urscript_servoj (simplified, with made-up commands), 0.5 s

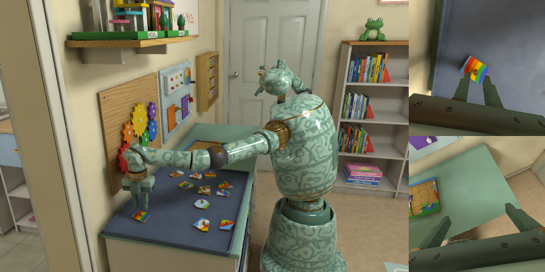R joints 100 96 -23 131 157 -131 88, 391 -397 298, 56 0 -83, 1 -100 0, 110. L joints 99 64 -55 36 110 -124 -62, 532 684 61, 0 1 -100, -96 -27 0, 26. Torso joints 130. Base. Camera -98 1433 686, 41 -85 -34, -90 -43 -1
right: servoj([1.7472, 1.6712, -0.4022, 2.2817, 2.7322, -2.2937, 1.5274])
right: rq_move(0)
left: servoj([1.7302, 1.1128, -0.9677, 0.6273, 1.9202, -2.1726, -1.0838])
left: rq_move(194)
set_torso([0.130])
set_base([0.000, 0.000, 0.0000])

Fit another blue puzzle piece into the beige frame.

right: servoj([1.7481, 1.6726, -0.4030, 2.2817, 2.7321, -2.2924, 1.5259])
left: servoj([1.6843, 1.0930, -0.9616, 0.5815, 1.8794, -2.0855, -1.1556])
set_base([0.000, 0.000, 0.0003])
